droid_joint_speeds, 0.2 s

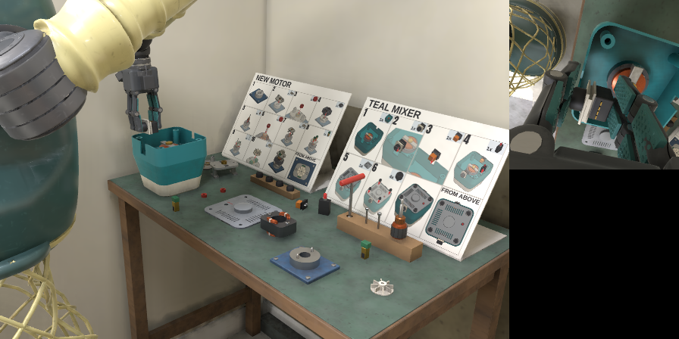R joints 119 -4 66 109 114 64 10, 494 242 999, 0 -9 -100, 100 0 0, 43. Torso joints 681. Camera -146 -1010 1383, 59 73 -35, 78 -63 0

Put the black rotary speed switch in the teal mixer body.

[0.00, -0.06, -0.01, 0.08, -0.04, -0.07, 0.12, 0.69, 0.000]
